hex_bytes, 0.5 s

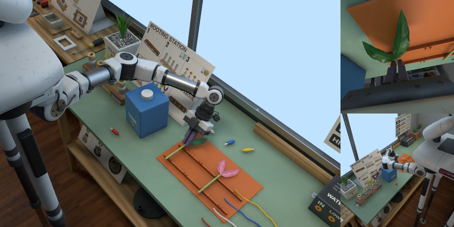R 133 1099 889, -42 82 -38, 67 0 -74, 7. Base. Camera 1156, 4 72 69, 100 -6 0

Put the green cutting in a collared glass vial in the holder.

3F05B748685BB408ACFFF800800800
